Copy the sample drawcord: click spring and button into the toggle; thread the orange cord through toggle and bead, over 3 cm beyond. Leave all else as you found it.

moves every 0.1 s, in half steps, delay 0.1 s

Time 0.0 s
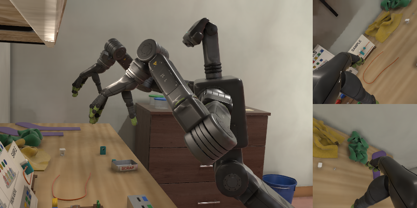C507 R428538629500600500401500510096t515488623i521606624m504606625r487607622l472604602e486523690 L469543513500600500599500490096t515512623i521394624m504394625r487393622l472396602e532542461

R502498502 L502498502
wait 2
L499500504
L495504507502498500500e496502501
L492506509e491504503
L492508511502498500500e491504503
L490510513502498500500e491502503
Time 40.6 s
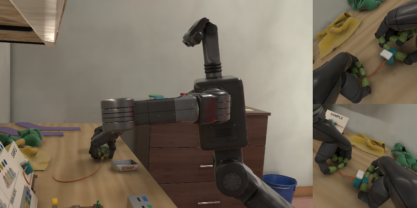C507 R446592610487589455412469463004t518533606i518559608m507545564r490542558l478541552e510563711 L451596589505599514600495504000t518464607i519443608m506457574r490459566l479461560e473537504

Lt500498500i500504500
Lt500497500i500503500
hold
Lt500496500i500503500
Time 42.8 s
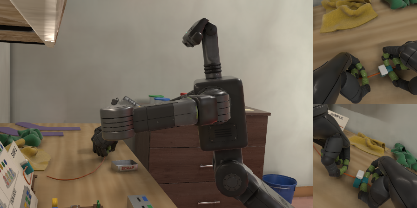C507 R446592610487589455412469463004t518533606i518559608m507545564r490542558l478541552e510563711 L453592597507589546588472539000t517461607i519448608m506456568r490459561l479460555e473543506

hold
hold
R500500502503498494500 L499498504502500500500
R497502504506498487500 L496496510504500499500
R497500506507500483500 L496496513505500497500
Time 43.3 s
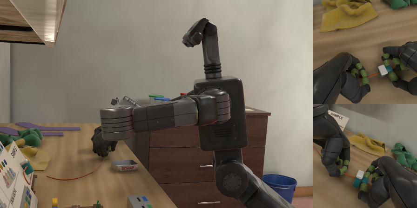C507 R446592611490589457412472462004t518533606i518559608m507545564r490542558l478541552e508561711 L453592597507588547588472539000t517461607i519448608m506456568r490459561l479460555e473543506

R497500508507500481500 L495496515505500497500
R496502510509500479500 L495496515507500497500
R497504508509500481500 L494496513507500497500
R499506504507500485500 L494496511507498497500
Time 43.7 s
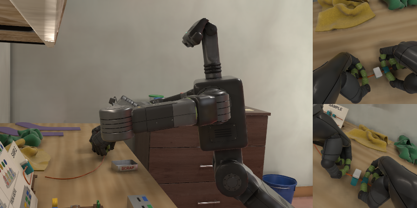C507 R445593613503592462409487461004t518533606i518559608m507545564r490542558l478541552e504557710 L451591601509586550587468538000t517461607i519448608m506456568r490459561l479460555e472544507

R500508502506498489500 L496496512
R500508502 L499498508502500498500
R500508502
L502498500
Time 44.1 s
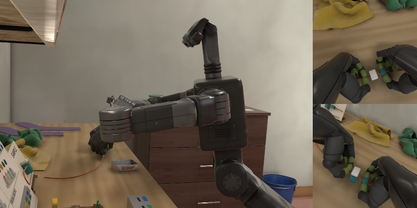C507 R445595613509593465408494460004t518533606i518559608m507545564r490542558l478541552e503556709 L450591603511585552586466538000t517461607i519448608m506456568r490459561l479460555e472545508

hold
R502500498
hold
R502498498
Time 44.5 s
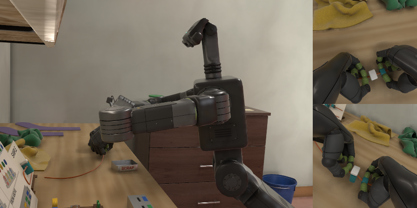C507 R445595613509593465408494460004t518533606i518559608m507545564r490542558l478541552e503556709 L451591603511585552586466538000t517461607i519448608m506456568r490459561l479460555e472545508

hold
Rt500501499i501496498
Ri500498499 Lt500500499i500499499m500500502r500500501l500500501
Rt500499500i500501500 Lt500505500i499493500r500500502l501501503
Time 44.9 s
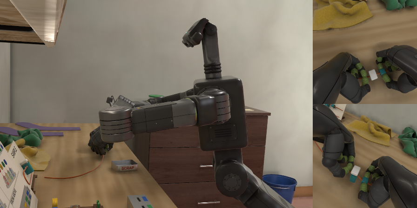C507 R445595613509593465408494460004t518533606i518559608m507545564r490542558l478541552e503556709 L451591603511585552586466538000t517461607i519448608m506456568r490459561l478460555e472545508

Rt500498500 Lt500508500i498489500m500499504r499499503
Rt500497500i500502500 Lt500508501r500500502l501501503
Rt500497500i500503500 Lt500505500i499494500m500500502r500500502l500500502
Rt500494501i499507499m500500502r500500501l500500501 Lm500500502
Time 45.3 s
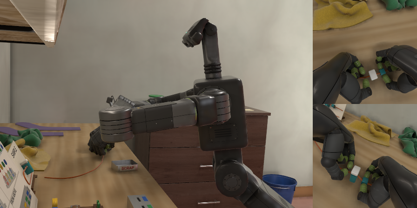C507 R445595613509593465408494460008t518530606i518561609m507545564r490542558l478541552e503556709 L451591603511585552586466538008t517469607i518437608m506456572r490459564l479461559e472545508

Rt499495500i499508499m500499505r500499504l500500503 Lr500501501l500500501
Rm500499507l501498505 Lr500501501
Rm499499507 Lm500501501
Rr500500502l500500502
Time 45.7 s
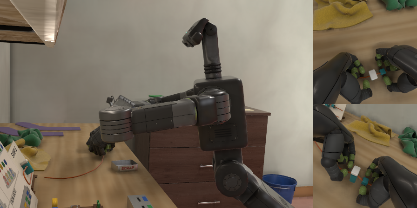C507 R445595613509593465408494460016t517525606i517569608m507543571r490541562l479539557e503556709 L451591603511585552586466538009t517470607i518436608m506456574r490460565l479461560e472545508

Rm500500503r500500502l500500502 L502496500r500500501
R502496500i500499500r500500502
Rr500500502
R502492500r500500502l501500501 L502494498
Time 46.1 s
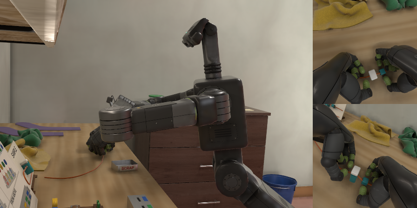C507 R445595613509593465408494460016t517525606i517568608m507543574r490541564l478539559e503556709 L451591603511585552586466538008t517470607i518436608m506457574r490460566l479461560e472544509

R500480502 L506482491
R496464510 L509466481
R489450529r500500501 L516452466
R480442549 L522444451e520464453
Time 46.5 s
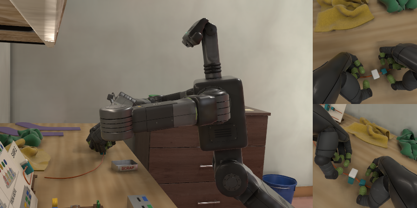C507 R444589616509593465408494460016t517525606i517568608m507543574r490541565l479540559e503553710 L452585599511585552586466538008t517470607i518436608m506457574r490460566l479461560e473542505

R473440566 L528440440
R471442568 L529438436
R477454553 L525452449
R487470532 L516470466
